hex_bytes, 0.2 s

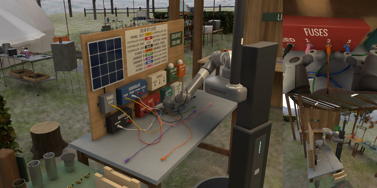R 93 794 1946, -70 45 56, 63 0 78, 25, tips 0 -25 157, 30 124 158, 0 23 160, -30 124 157. Base. Camera 851, -1 33 94, 100 4 0

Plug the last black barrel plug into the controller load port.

7E5808747800800800D838008008008008008008007F38038008008007FC8007FF
